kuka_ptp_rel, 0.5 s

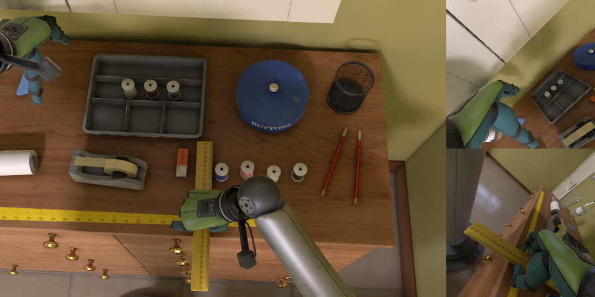R joints 51 26 -70 102 86 -76 -56, 381 14 20, 1 0 -100, -52 85 0, 18, tips 17 23 107, 18 68 108, 6 45 63, -10 43 57, -22 41 52. L joints -10 111 27 134 81 -76 75, 419 329 309, 0 0 -100, -94 -34 0, 96, tips 15 12 123, 21 -106 124, 4 -106 125, -13 -107 122, -28 -104 102. Camera 215 -137 1035, 31 19 -93, 55 -84 1

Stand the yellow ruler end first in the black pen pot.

R: PTP_REL {A1 8.45, A2 -3.32, A3 -1.29, A4 1.92, A5 0.20, A6 -9.43, A7 -0.02}
R: GRIP(2.8)
